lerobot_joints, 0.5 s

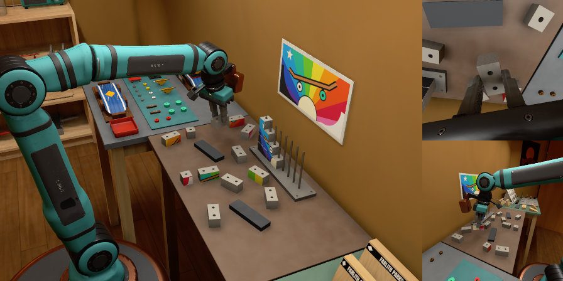R joints -1 -14 114 3 68 -16, 557 22 95, 20 6 -98, -27 96 0, 29. Camera -141 -1042 801, 45 72 -53, 85 -53 0
{"j1.pos": -1.1, "j2.pos": -13.8, "j3.pos": 114.2, "j4.pos": 3.5, "j5.pos": 67.9, "j6.pos": -15.7, "grip.pos": 26}

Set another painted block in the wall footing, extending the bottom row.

{"j1.pos": 16.5, "j2.pos": -9.4, "j3.pos": 103.2, "j4.pos": 10.6, "j5.pos": 80.8, "j6.pos": -63.1, "grip.pos": 18}
